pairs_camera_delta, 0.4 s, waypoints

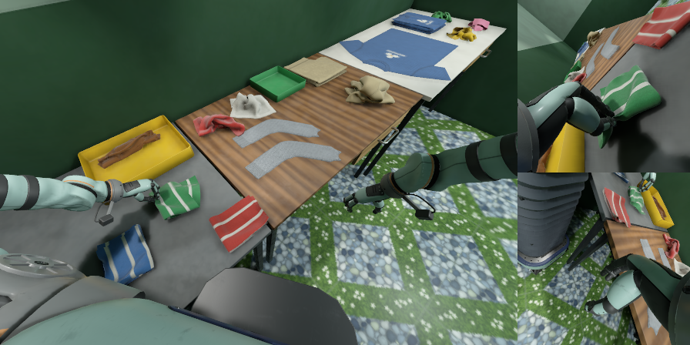R 310 111 561, 25 61 75, -93 -5 36, 53, tips 13 7 104, 18 72 106, 3 72 105. L -341 80 632, 14 48 86, -71 66 -25, 0, tips 13 -25 104, 17 -37 103, 4 -35 104. Base. Head 14 49. Camera 1382, -2 -58 -81

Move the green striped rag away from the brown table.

R: position x=+0 y=+0 z=+0 rotation rx=+0.1 ry=+0.0 rz=+0.0 grip=+1 thumb thumb_x=+0 thumb_y=+0 thumb_z=+0 index index_x=+0 index_y=+1 index_z=+0 middle middle_x=+0 middle_y=+0 middle_z=+0 | L: position x=-9 y=+16 z=+8 rotation rx=-0.1 ry=+0.7 rz=+0.9 thumb thumb_x=+4 thumb_y=-32 thumb_z=-15 index index_x=-3 index_y=+19 index_z=-12 middle middle_x=+1 middle_y=+9 middle_z=-6 | base forward=+0 left=+0 turn_left=+0.0 | head pan=-0.1 tilt=+0.0
